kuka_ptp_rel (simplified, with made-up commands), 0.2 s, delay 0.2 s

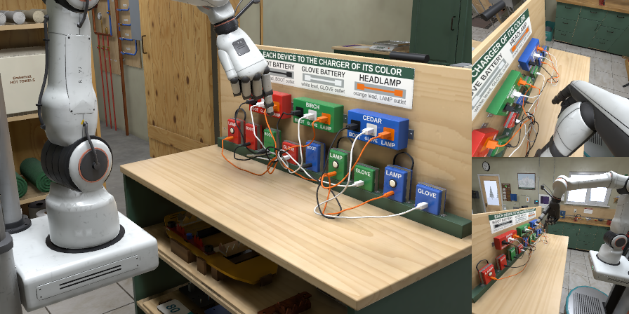R joints -13 -2 101 -39 79 101, 605 85 285, 41 41 -82, -5 -88 -47, 97, tips 21 -16 175, 21 143 178, 9 62 105, -14 57 94, -31 55 85. Torso joints 517. Base. Camera -312 -1111 570, 55 78 -30, 81 -58 -2

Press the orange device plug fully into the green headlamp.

PTP_REL {A1 -1.66, A2 -0.76, A3 2.72, A4 -7.50, A5 0.68, A6 2.34}
GRIP(97.3)
